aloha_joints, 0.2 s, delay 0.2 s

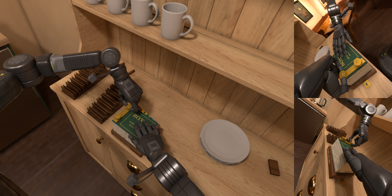R joints 98 69 -116 130 -124 22 -153, 392 -148 64, 18 21 -96, 60 75 28, 30, tips 56 104 74, 27 143 96, 5 154 102, -18 145 97, -40 123 85. L joints 87 20 -81 72 113 -73 -54, 497 -9 113, 0 1 -100, 23 97 1, 9, tips 18 -30 106, 18 -63 108, 6 -44 63, -10 -43 56, -22 -42 51. Torso joints 307. Base. Camera 120 -296 726, 57 31 -76, 51 -86 3
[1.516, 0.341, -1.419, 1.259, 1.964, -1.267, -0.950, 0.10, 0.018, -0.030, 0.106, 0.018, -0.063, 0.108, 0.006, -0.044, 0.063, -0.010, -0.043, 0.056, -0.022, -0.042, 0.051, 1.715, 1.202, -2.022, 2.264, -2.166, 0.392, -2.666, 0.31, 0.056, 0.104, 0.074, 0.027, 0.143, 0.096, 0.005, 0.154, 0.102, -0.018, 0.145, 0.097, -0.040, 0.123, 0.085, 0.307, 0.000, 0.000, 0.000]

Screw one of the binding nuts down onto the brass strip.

[1.507, 0.269, -1.388, 1.128, 2.012, -1.414, -1.182, 0.11, 0.018, -0.028, 0.106, 0.018, -0.064, 0.108, 0.006, -0.044, 0.063, -0.010, -0.043, 0.056, -0.022, -0.042, 0.051, 1.734, 1.165, -2.044, 2.249, -2.112, 0.445, -2.682, 0.16, 0.056, 0.104, 0.074, 0.027, 0.143, 0.097, 0.006, 0.132, 0.120, -0.018, 0.144, 0.097, -0.040, 0.122, 0.086, 0.306, 0.000, 0.000, 0.000]
